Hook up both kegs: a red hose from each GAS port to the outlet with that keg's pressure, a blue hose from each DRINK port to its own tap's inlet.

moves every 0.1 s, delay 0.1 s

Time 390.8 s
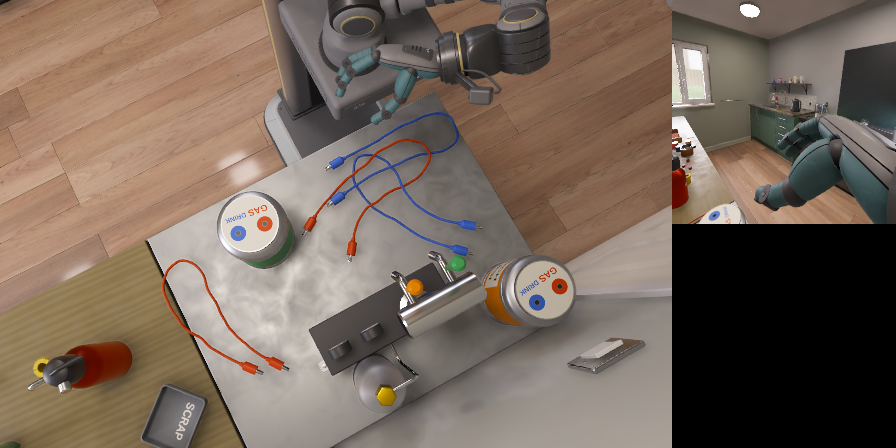C580 R505667320442562447421470553044t513510605i518567606m503568605e569696390

R486517501497479489500t501518497i500490498m500495499
R485517500497479489500t500501500i500497500m500497500
R485518498497479488500t500505499i500494499m500496499
R485519497498479488500t501516495i500488497m500492498
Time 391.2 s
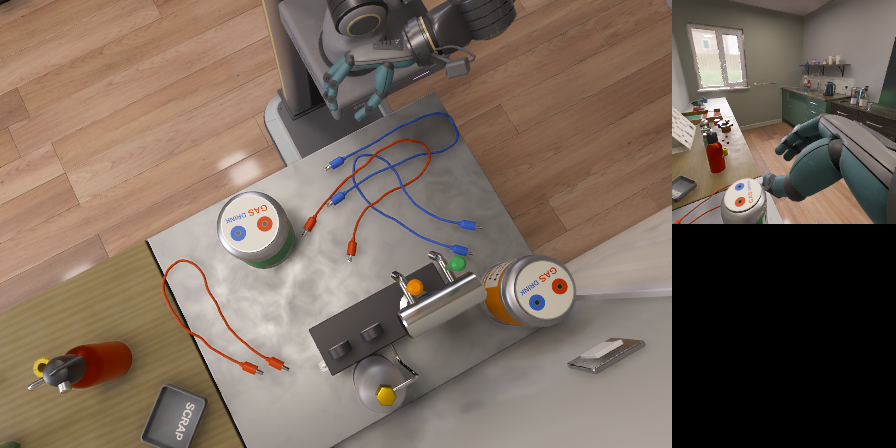C580 R502672320461565434408481535026t513522604i518560605m503563605e566693404

R486520496499480487500t500497500i500501500m500499500
R486522494499480487500m500501501
R486523492500481486500
R485524490500481485500
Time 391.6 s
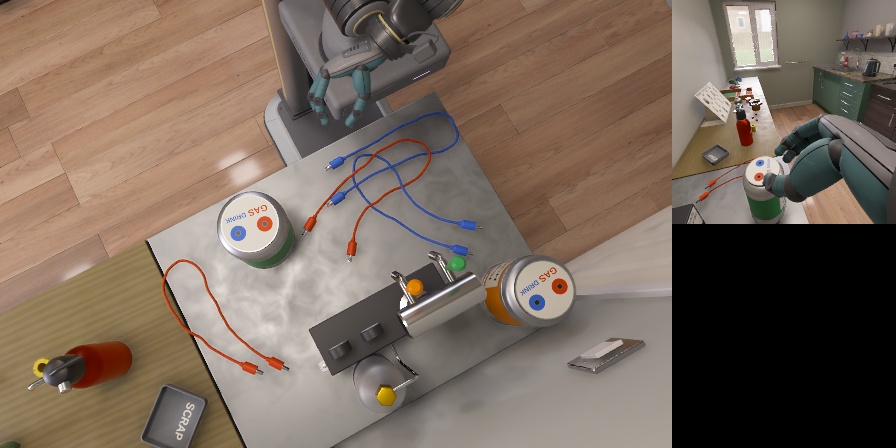C580 R498678319488567427401496512023t513523603i518558605m503559605e560687415

R486525488501482485500
R486527486502482484500
R487531483504483484500
R487534480505483484500e463464489
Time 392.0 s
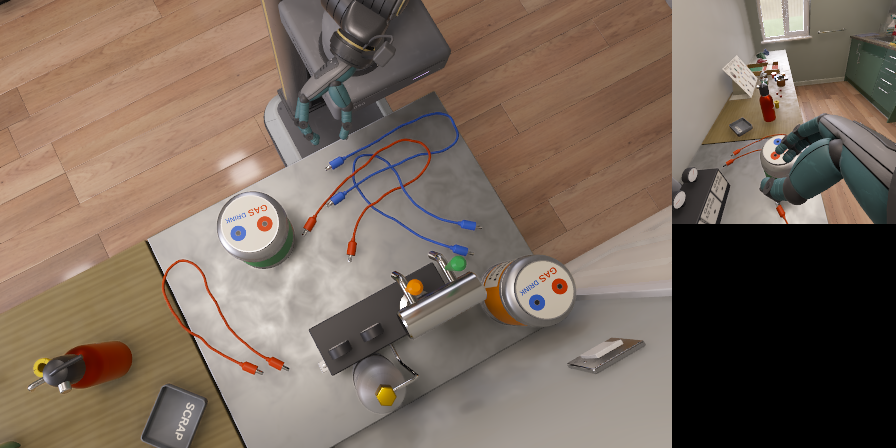C580 R494688315519567428402516488031t513517604i518561605m503561605e549677420

R489538476507484484500e462464479
R490543472508485484500e455463471
R492548468510486484500
R494554464512489486500
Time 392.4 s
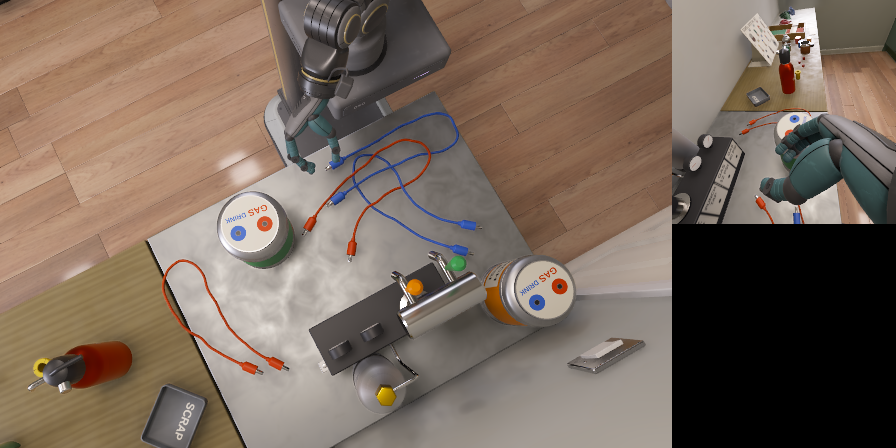C580 R491701308544566439410535473031t513517604i518561605m503561605e535664415

R497557462514492488500
R500559461515495492500
R503559462516498495500
R506559463515501499500
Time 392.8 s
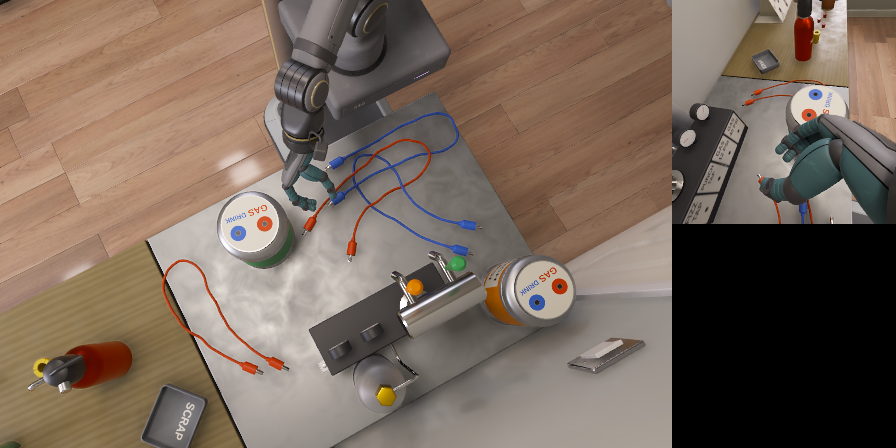C580 R491720296558568455419551472031t513517604i518561605m503561605e517655398

R509559465515503503500
R512559467514506507500
R515558472513508511500
R517556478511510515500
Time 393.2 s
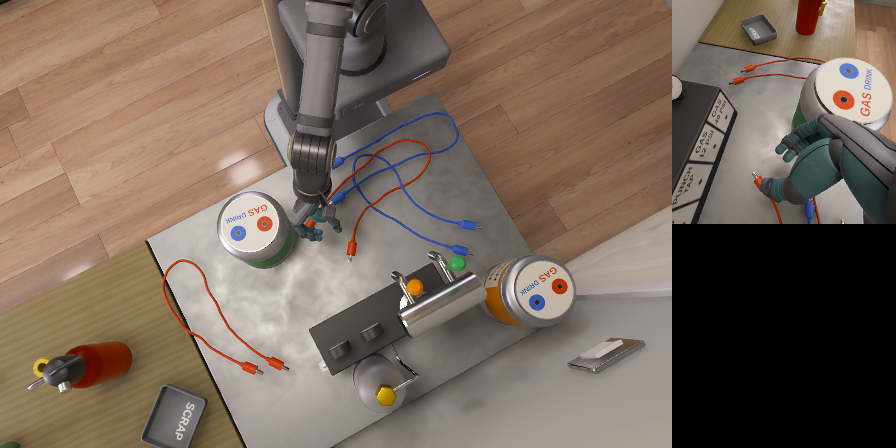C580 R493740285555576466417553484031t513517604i518561605m503561605e501655380

R518550486508512518500
R518542493505512521500
R517534499502512522500
R517528504500511523500
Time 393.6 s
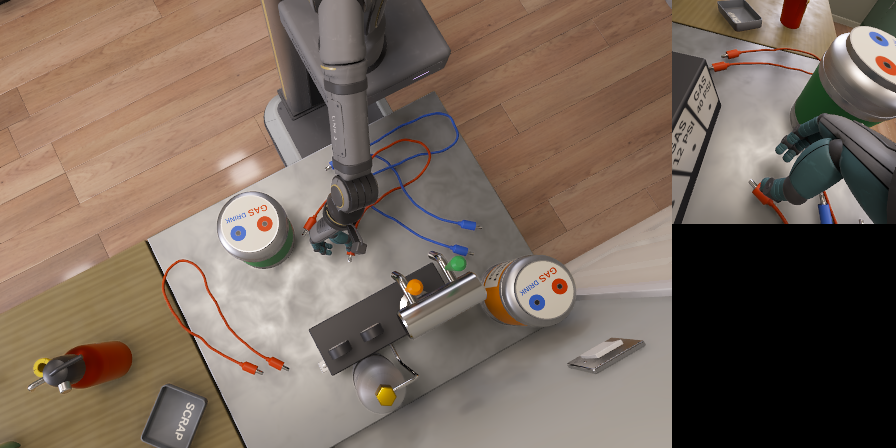C580 R498757281535589469407536500031t513517604i518561605m503561605e499661363

R516524508499511523500
R516521511497510523500
R515519513496509522500
R515518514495508521500e535517484
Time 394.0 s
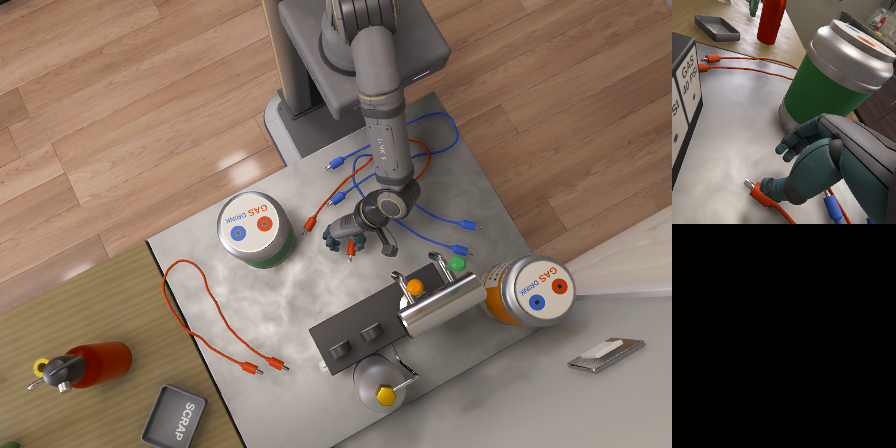C580 R503766283507594466401511511031t513517604i518561605m503561605e508666355

R512521513495507518500e547518489
R508526509496505512500e555520494
R504523504e549518499
R502515501
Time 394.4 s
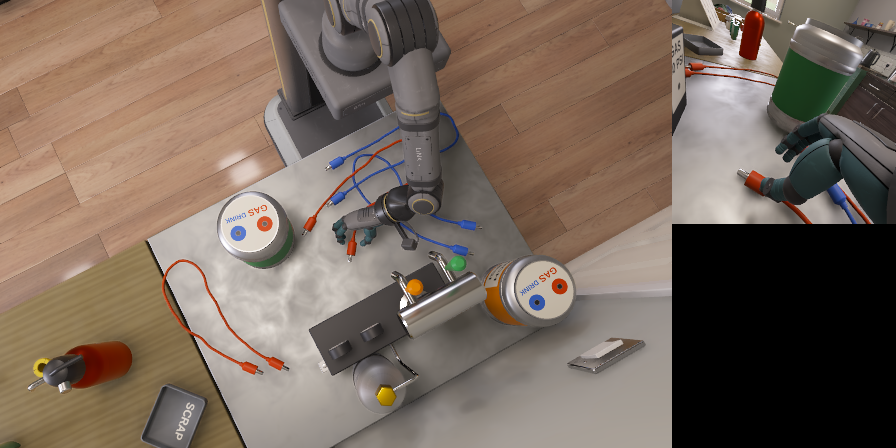C580 R506773287486591461402493518031t513517604i518561605m503561605e522672350

R501505500500500501500
R500501500
hold
hold
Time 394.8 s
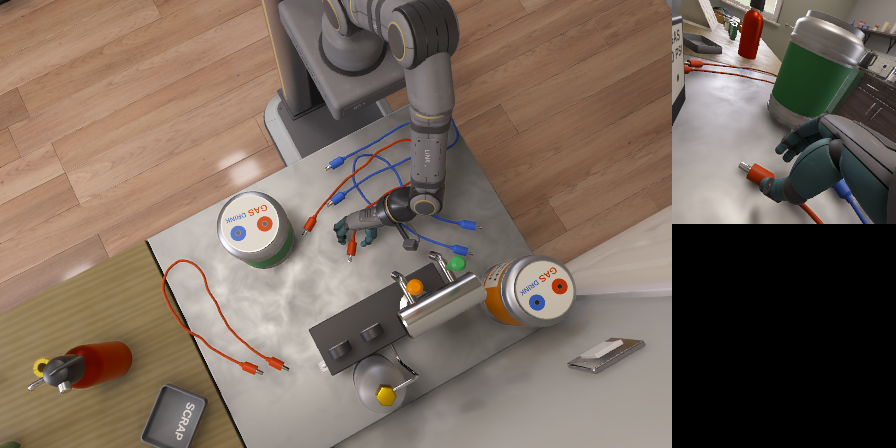C580 R506776287485591461402492519031t513517604i518561605m503561605e530675350

R499506500e508504500
R499512501499499500500e516508500
R499517501e522513501
R500517501t500502500i500498500m500497500e522514501
R499515500t500504500i500496500m500495500e518513500
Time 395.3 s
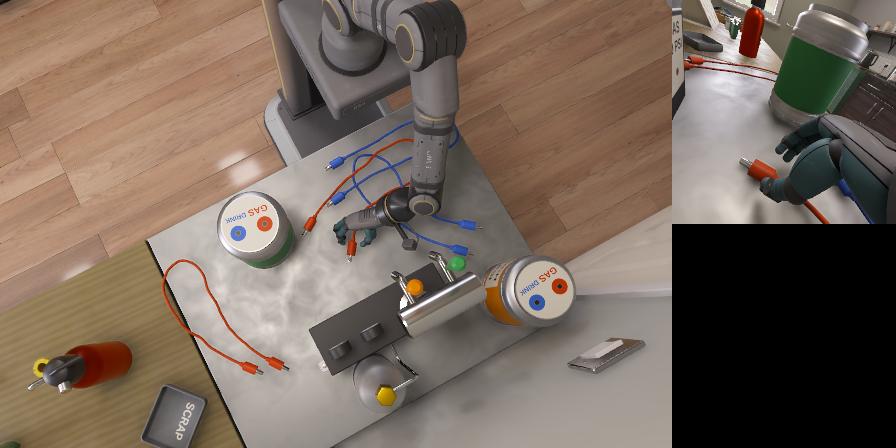C580 R506779287485591460402492518031t513517604i518561605m503561605e533677350

R500511500m500495500
R499508500t500504500i500496500m500495500
R500505500i500496500m500495500
Rt500503500i500496500m500495500
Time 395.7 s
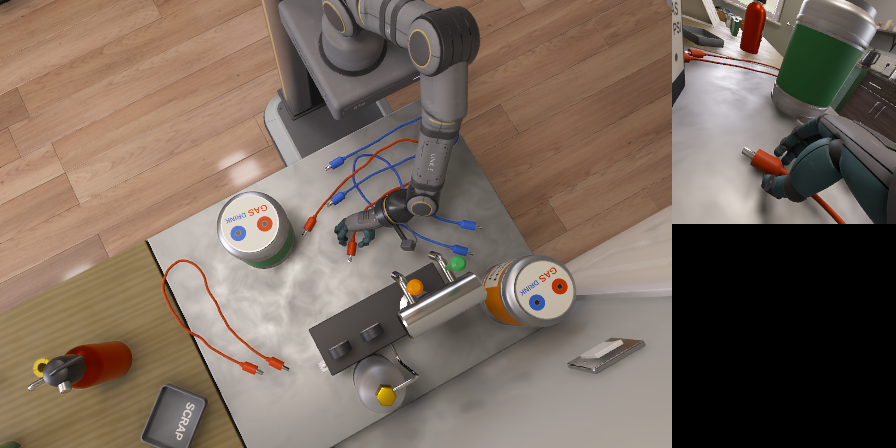C580 R506783288485591460402492518023t513521604i518557605m503556605e538681350

Rt500503500i500496500m500495500
Rt500503500i500496500m500495500
Rt500499500i500501500m500495500
Ri500501500m500495500
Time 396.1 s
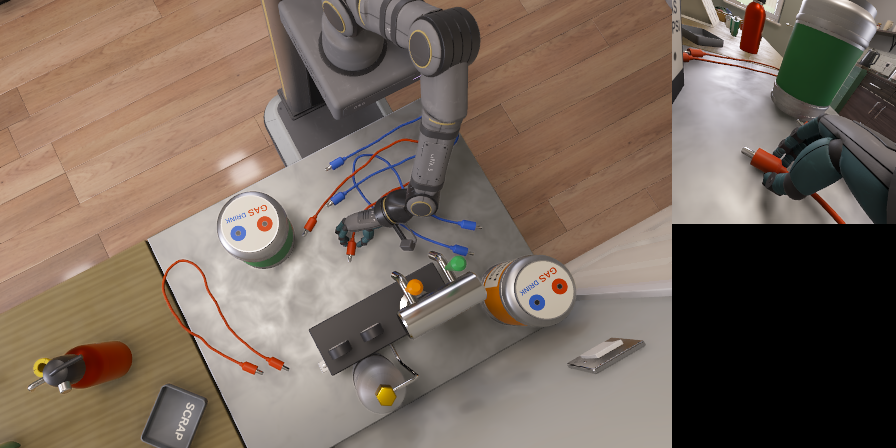C580 R506783288485590460402491518017t513523604i518553605m504552605e538681350

Rm500495500
Rt500499500m500495500
Rm500495500
Rt500505499i500497499m500500499
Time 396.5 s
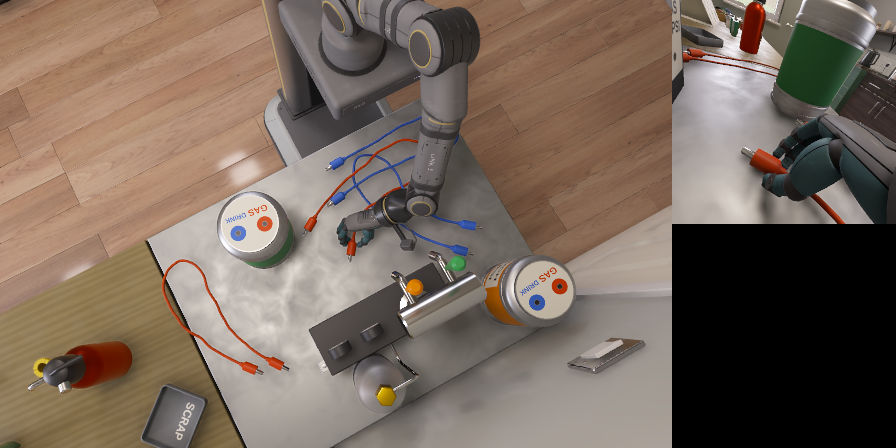C580 R506783288485590460402491518016t513522604i518554605m504547605e538681350

Rt501512498i500493498m500499499
Rt501518495i499489497m500496498
Rt501517495i499490497m500495498
R500495499i499489496m500493497e502497504
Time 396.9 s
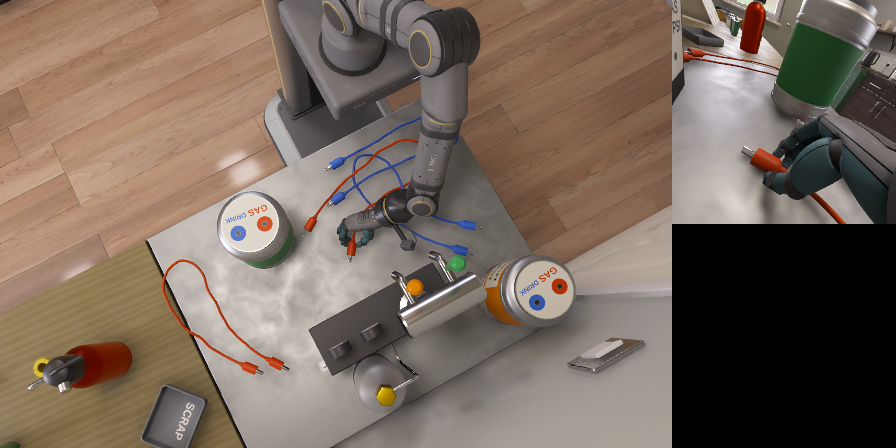C580 R506783288485590460402491518012t513524604i518552605m504547605e538681350

R500482499e501489511
R498467495503497498500e491479515
R494456489508492496500t501511497i500493498m500496499
R490457481510486495500
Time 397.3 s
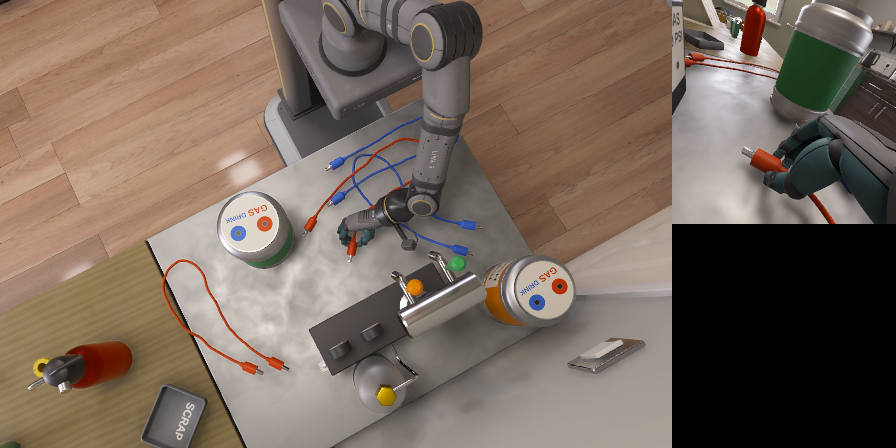C580 R506779287486591461402492517012t513525604i517551605m503546605e538678352

R486464474509481494500
R486476470505478494500
R485485468501476495500
R487493469498476496500t500512497
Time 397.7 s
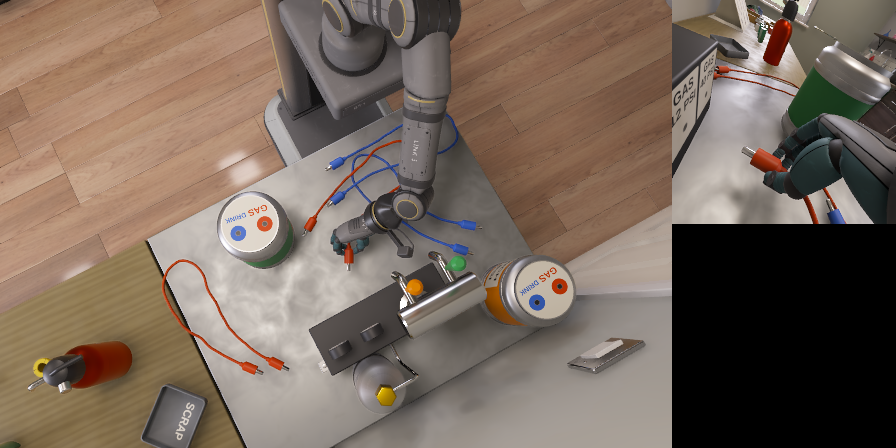C580 R503767282496595468400497501012t513524604i517552605m503547605e528670355

R489498472495476497500
R492502475493477498500t501514496i500491497m501495497
R496505479491477498500t501516495i500490496m501494497
R500511483492481497500i499489496
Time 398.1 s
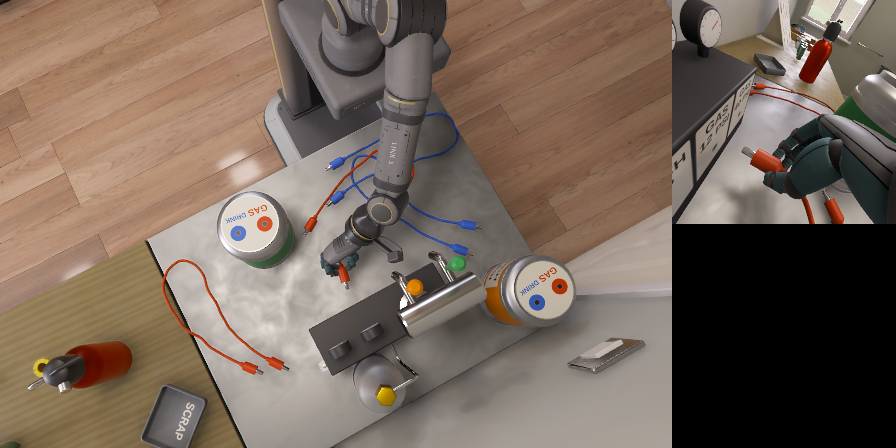C580 R499765270511593466404501471012t513524604i518552605m503547605e524669354

R503519488495487497500t502518494i499489496m500493497
R503520492497493498500t501515495i499491497m500494497
R502514495t501513496i500492498m500495498
hold
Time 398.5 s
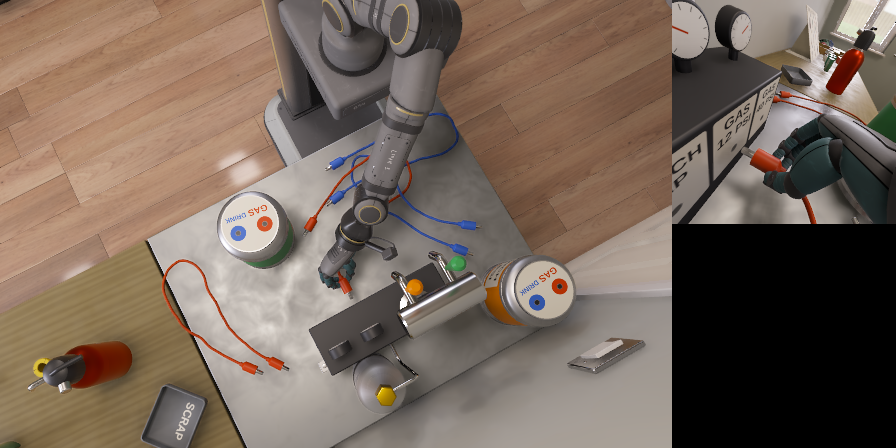C580 R500770266520591463411501454011t513525604i517551605m504546605e532675351

hold
hold
hold
R500498499
R500497499499501499500
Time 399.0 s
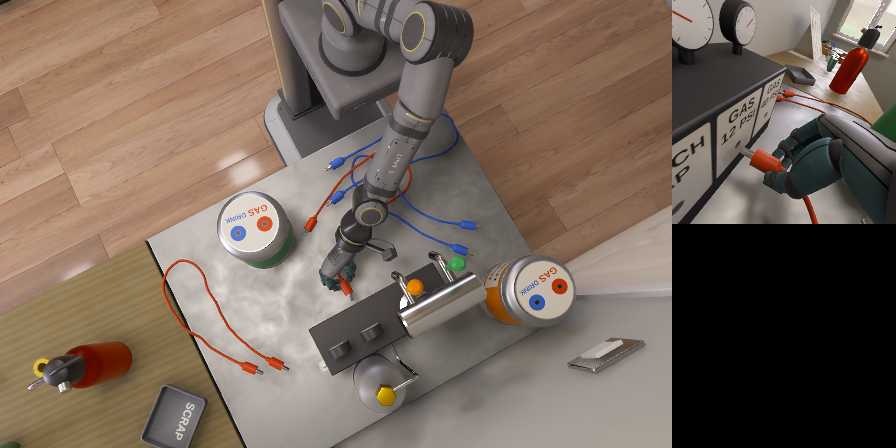C580 R500771265520590462412500453012t513524604i518551605m504547605e535678351

R501497497
R502498495
R503499493
R503500493
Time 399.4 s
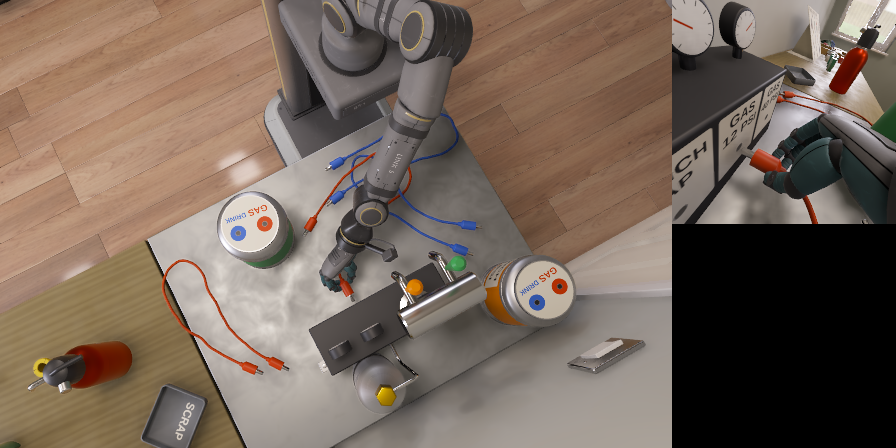C580 R501771264521590461411500454012t513524604i518551605m504547605e534677351

R503500493
R503500494e498501497
hold
Rt502515496i499491497m500494498
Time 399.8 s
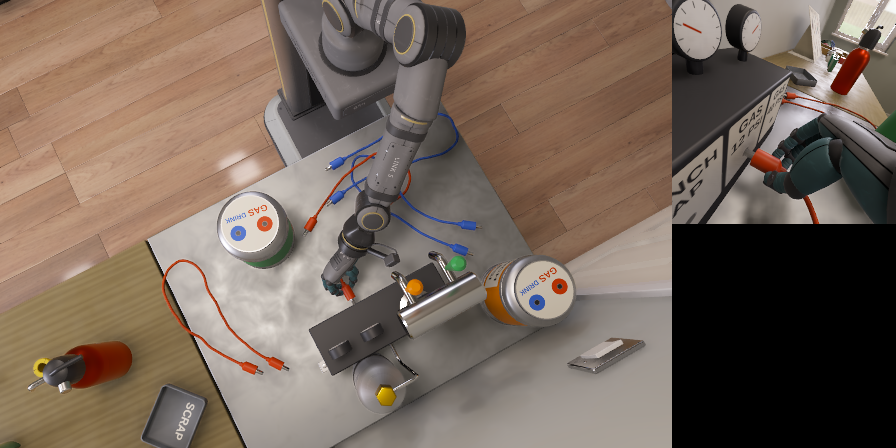C580 R501771262520590461411500454012t512524604i518551605m504547605e532677350

Rt502517495i499490496m500493497
R502500498t503518494i499489496
hold
hold
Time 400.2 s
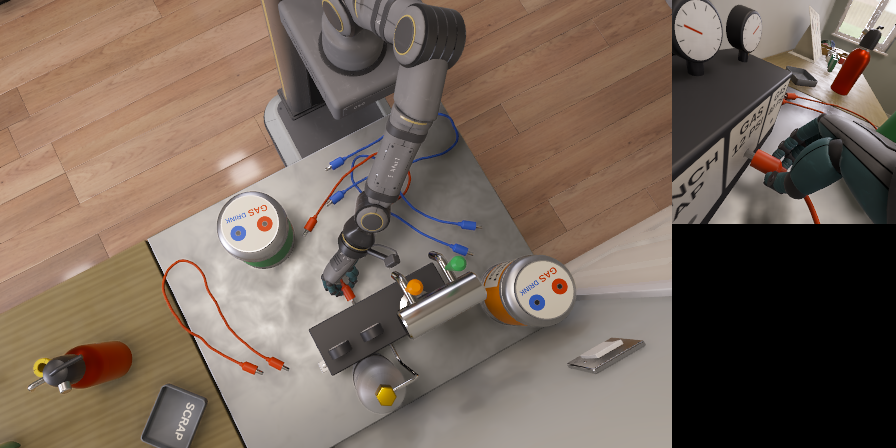C580 R501771262520590461411500454011t512524604i517551605m503546605e532677349

R503500496t504528489i500483493m501490495
R505500494t506538480i499476488m501486492
R506500492t506538479i498475487m501485492
R508500491t506538479i497475487
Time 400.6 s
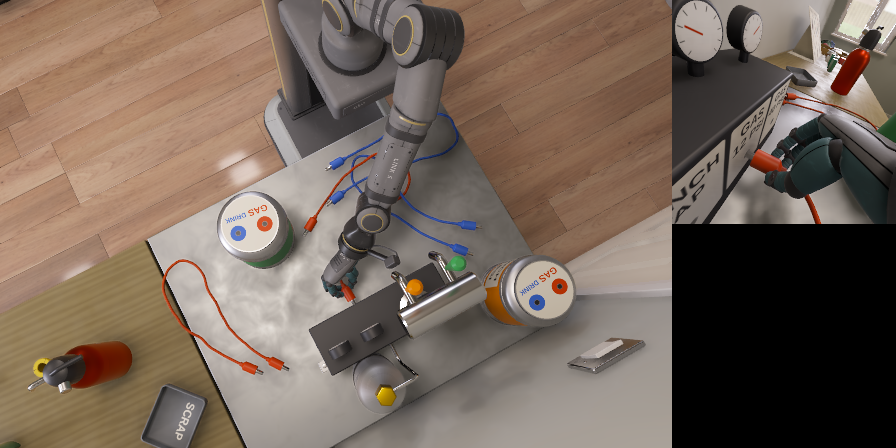C580 R502771261521590461411500454010t512526604i519551605m503546605e532677349

R506500492t506538479i497474487m502484492
R508500492t507539478
R508500491i498473486m503483491
R510501489
